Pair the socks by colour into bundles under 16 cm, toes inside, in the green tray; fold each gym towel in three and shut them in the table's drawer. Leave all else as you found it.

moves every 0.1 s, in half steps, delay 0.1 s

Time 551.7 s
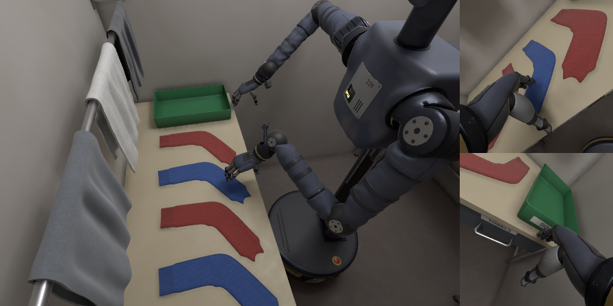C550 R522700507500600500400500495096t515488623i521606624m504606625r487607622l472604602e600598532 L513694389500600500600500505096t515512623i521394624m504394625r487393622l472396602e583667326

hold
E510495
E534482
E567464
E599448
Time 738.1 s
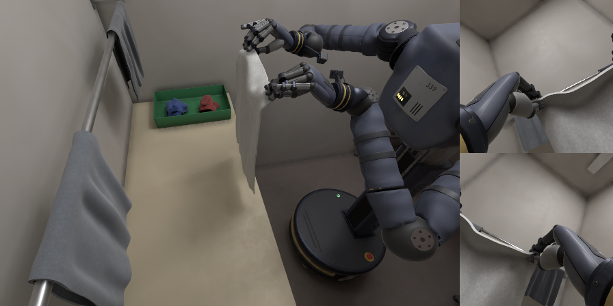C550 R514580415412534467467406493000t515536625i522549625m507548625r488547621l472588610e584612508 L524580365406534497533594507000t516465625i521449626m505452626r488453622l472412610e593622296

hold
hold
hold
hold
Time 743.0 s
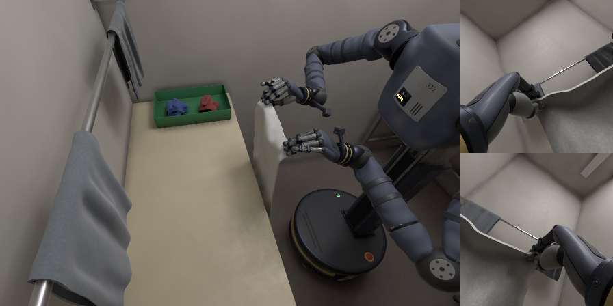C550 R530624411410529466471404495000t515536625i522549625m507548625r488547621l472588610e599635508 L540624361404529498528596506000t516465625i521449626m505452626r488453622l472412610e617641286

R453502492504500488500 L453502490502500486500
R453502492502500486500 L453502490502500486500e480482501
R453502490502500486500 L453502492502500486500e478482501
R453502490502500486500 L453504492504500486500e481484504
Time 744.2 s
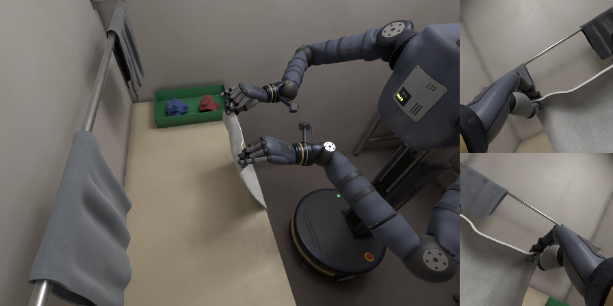C550 R499629405423556469445417489000t515536625i522549625m507548625r488547621l472588610e583629497 L509629355417556500555582511000t516465625i521450626m505452626r488453622l472412610e605632289

R457518492501500492500 L459518492501500492500
R459520492501500492500 L459522492501500490500
R459522492501500492500 L459522492501500492500
R461524493501500490500 L459522492501500492500
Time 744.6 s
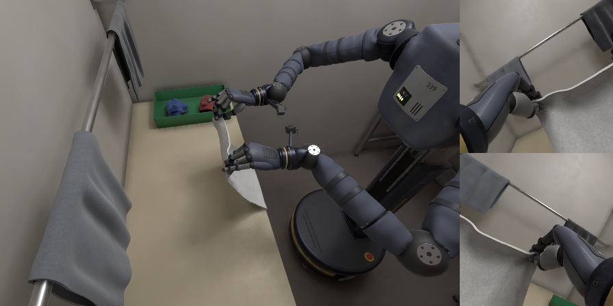C550 R489634403426561470440421488000t515536625i522549625m507548625r488547621l472588610e579628492 L499634353421561500561578512000t516465625i521450626m505452626r488453622l472412610e602631291

R465522493501500492500 L463522493501500492500e485492510
R469518494503500494500e484492482 L469518494501500494500e487492508
R478514495e488492486 L478514495503500496500e491496507
R486506498500500498500 L488508496501500496500e495498505
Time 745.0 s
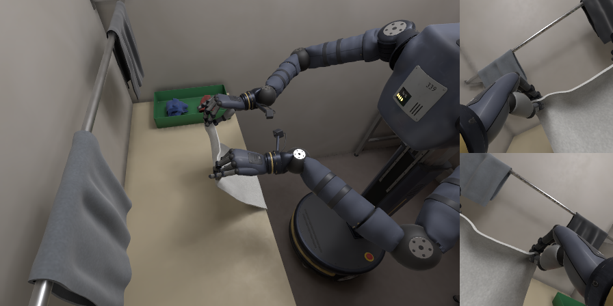C550 R481638402430565471435425487000t515536625i522549625m507548625r488547621l472588610e575628487 L491639352424565501565575512000t516465625i521450626m505452626r488453622l472412610e599630294

R494504499 L496504499500500498500e497500504
hold
hold
R502500500
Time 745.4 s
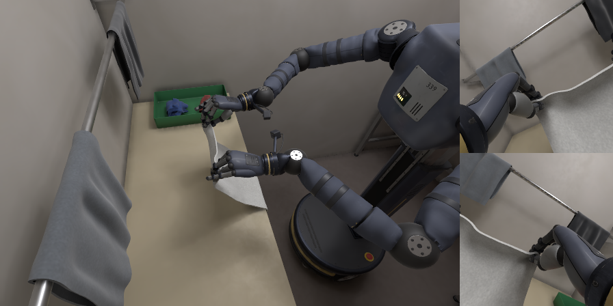C550 R480639402430566470435425487000t515536625i522548625m507548625r488547621l472588610e574627486 L490639352425566502565574513000t516465625i521450626m505452626r488453622l472412610e598630295

hold
hold
R500500500
hold
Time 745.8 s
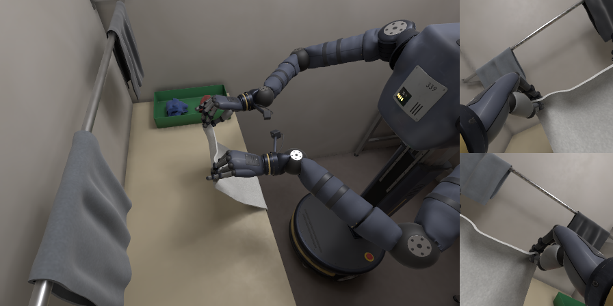C550 R480639402430566471435425487000t515536625i522548625m507548625r488547621l472588610e574627486 L490639352425566502565575513000t516465625i521450626m505452626r488453622l472412610e598630295

hold
R496500499500500498500 L496502499
R492502499 L490502497
R484504496 L484504496500500498500
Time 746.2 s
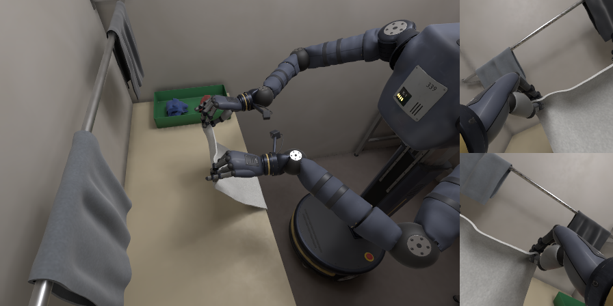C550 R480639402431566471434426487000t515536625i522548625m507548625r488547621l472588610e574627486 L490640351425566502565574513000t516465625i521450626m505452626r488453622l472412610e598630295

R476506495500500498500 L476506495
R469508494 L470508496500500498500
R467510493500500498500 L467510493501500496500
R466510495 L465510493
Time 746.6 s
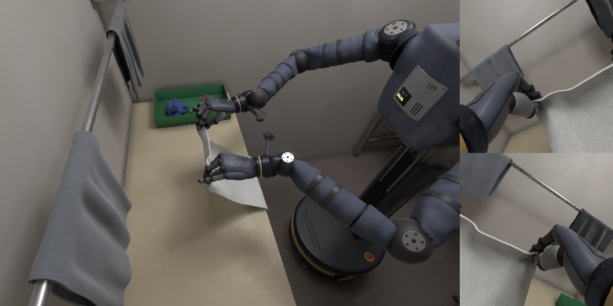C550 R474641400432567471433427487000t515536625i522548625m507548625r488547621l472588610e572627482 L484642350426567502567573513000t516465625i521450626m505452626r488453622l472412610e596629297

R467510493501500496500 L465508493500500498500
R465510493 L465510493e483490518
R465508493500500498500 L467510493500500498500
R471508494 L471510494501500496500
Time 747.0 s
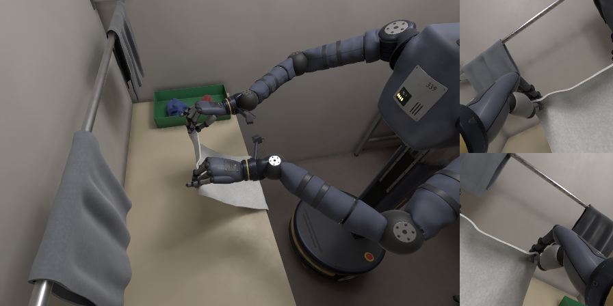C550 R466644399433569471432428486000t515536625i522548625m507548625r488547621l472588610e569626476 L476644349427568502568572513000t516465625i521450626m505452626r488453622l472412610e592628301

R475508494500502498500 L474506496
R482506496 L482504496
R490502499 L490502497
R496500501500500500500 L496500497
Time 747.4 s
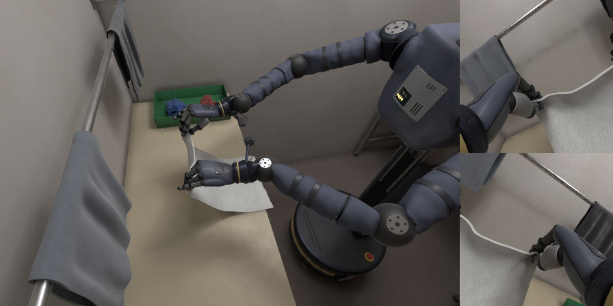C550 R461646398434570471431429487000t515536625i522548625m507548625r488547621l472588610e567625471 L471646348428570502569571513000t516465625i521450626m505452626r488453622l472412610e590627305

R500498500
hold
hold
hold
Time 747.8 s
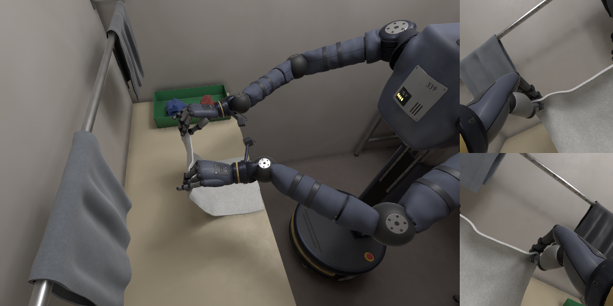C550 R461646398434570471431429487000t515536625i522548625m507548625r488547621l472588610e567625470 L470646348428570502569571513000t516465625i521450626m505452626r488453622l472412610e590627305

hold
hold
hold
hold
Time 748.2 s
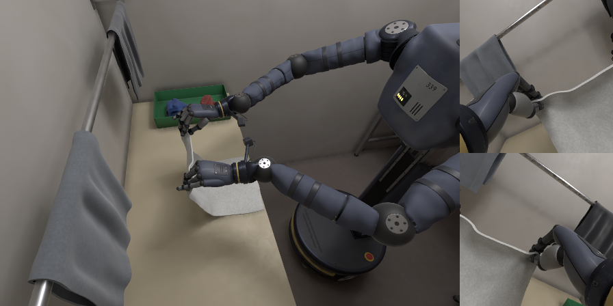C550 R461646398434570471431429487000t515536625i522548625m507548625r488547621l472588610e567625470 L470646348428570502569571513000t516465625i521450626m505452626r488453622l472412610e590627305

hold
R500500500 L500500500
R498504500 L498504500
R494508499 L494508501
R488516498e498500488 L488516500
R484524498 L484524500
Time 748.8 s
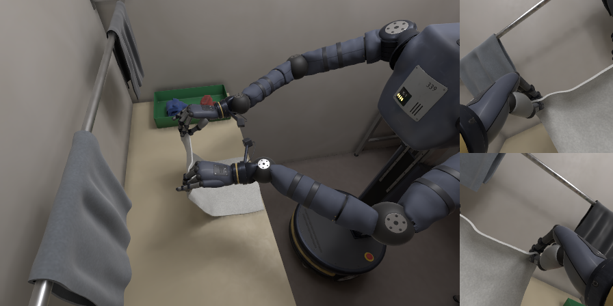C550 R460647398434570471431429487000t515536625i522548625m507548625r488547621l472588610e567626469 L470647348428570502569571513000t516465625i521450626m505452626r488453622l472412610e589627306

R482532500 L482534500
R482538500 L482538500
R484538500 L486540500
R488540500 L490540501
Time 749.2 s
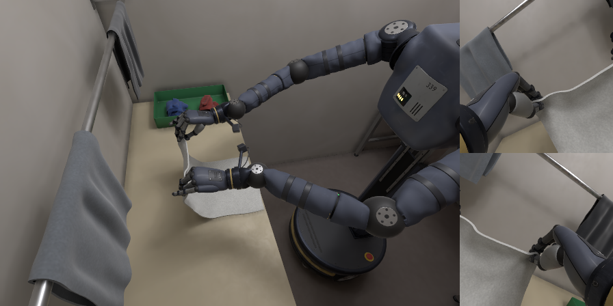C550 R456653397434570471431429487000t515536625i522548625m507548625r488547621l472588610e567628464 L466654347428570502569571513000t516465625i521450626m505452626r488453622l472412610e588629312

R494542501 L494542501e497510524
R500544502 L498542502
R501542504 L502540502
R502542502 L504542503
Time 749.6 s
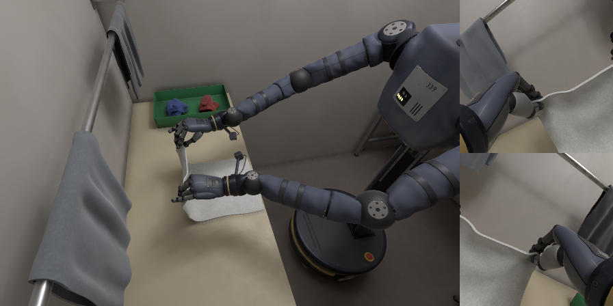C550 R454663398434570471431429487000t515536625i522548625m507548625r488547621l472588610e570634456 L464663348428570502569571513000t516465625i521450626m505452626r488453622l472412610e588632317

R504544503e517524468 L504544503
R506546503e514518474 L504544503
R507544505 L506542503
R510544503 L509542505
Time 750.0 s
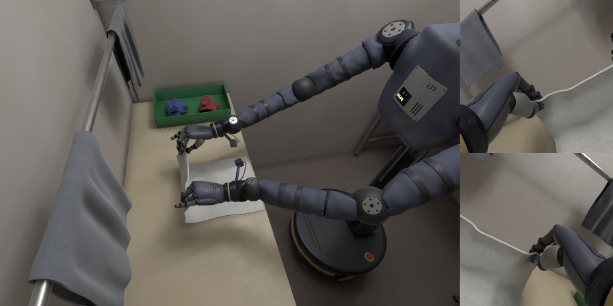C550 R455672398434569471431429487000t515536625i522548625m507548625r488547621l472588610e573639450 L465673348428570502569571513000t516465625i521450626m505452626r488453622l472412610e588636322

R512538504 L514540504
R515536506500500500500 L518538504
R521536507 L522538505
R525534506 L525534506
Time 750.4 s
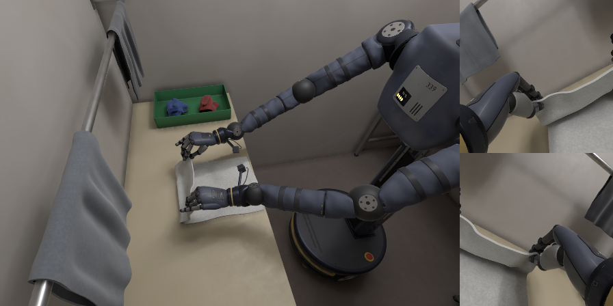C550 R458682399434569471431429487000t515536625i522548625m507548625r488547621l472588610e573640449 L468682349428570502569571513000t516465625i521450626m505452626r488453622l472412610e590639326

R527534506 L527534506
R527532506 L528532504
R529532506 L529532508
R531530506 L529530506
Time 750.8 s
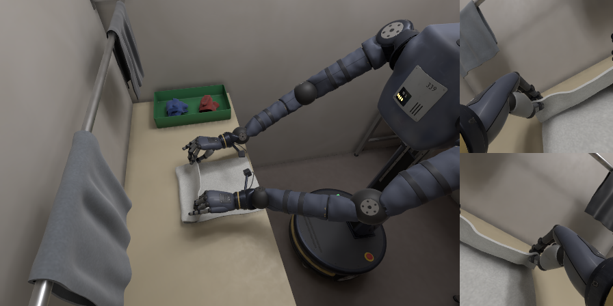C550 R463689400434570471431429486000t515536625i522548625m507548625r488547621l472588610e577645452 L473690351428570502569571513000t516465625i521450626m505452626r488453622l472412610e594644325

R531528506 L533528507
R533524507 L534526505e518514484
R531522506 L532522504
R527518506 L527518506
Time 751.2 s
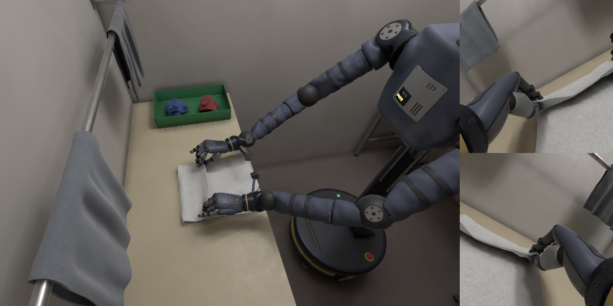C550 R471696402434570471431429486000t515536625i522548625m507548625r488547621l472588610e583650456 L480696352428569502569571513000t516465625i521450626m505452626r488453622l472412610e598648322

R520512503 L520512505
R512508502 L510506501
R506502501 L506504501
L502502500
